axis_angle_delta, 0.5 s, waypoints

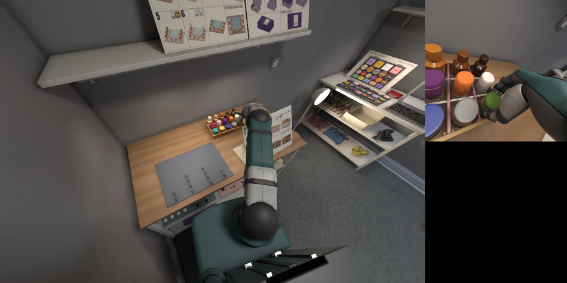R 757 -292 71, 10 14 -99, 80 -60 -1, 36, tips 15 21 124, 24 71 126, 7 72 126. Base. Head -16 51. Camera 13 152 859, 60 -17 -78, -27 -96 0

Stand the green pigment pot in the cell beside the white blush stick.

position: 0.0 0.0 -0.8; rotation: -0.53 -0.34 0.78 0.9; gripper: 2.2; thumb: 0.2 1.0 -0.1; index: -0.1 -0.5 -0.1; middle: -0.1 -0.5 -0.1
base: 0.0 0.0 0.0
